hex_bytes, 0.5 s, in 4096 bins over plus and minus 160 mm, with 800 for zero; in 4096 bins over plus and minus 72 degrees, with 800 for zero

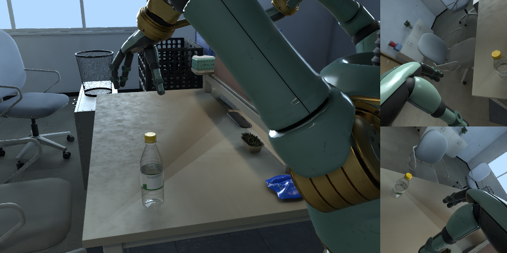R 166 137 837, 0 100 0, -85 0 53, 81, tips 13 -10 103, 20 89 104, 5 90 105. L -95 164 622, 0 100 0, 85 0 -53, 81, tips 13 10 103, 18 -89 104, 3 -89 105. Camera 564, 0 37 93, 100 0 0

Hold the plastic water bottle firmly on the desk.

7FC808A9680080080000080080080080080080080080080080A7FFA8F800800800000800800800800800800800800800
